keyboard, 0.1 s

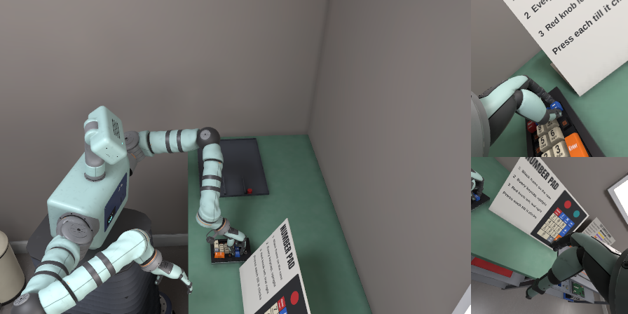R -150 1108 749, 0 100 0, 98 0 -21, 81, tips 13 -10 103, 18 89 104, 3 90 105. L 47 1297 1023, 7 98 -17, -99 6 -9, 7, tips 13 -24 104, 13 -49 106, 6 -38 53. Camera 1331, 2 63 77, 100 -3 0

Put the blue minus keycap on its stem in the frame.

L> r5 thumb 0 2 0 index 0 -1 0
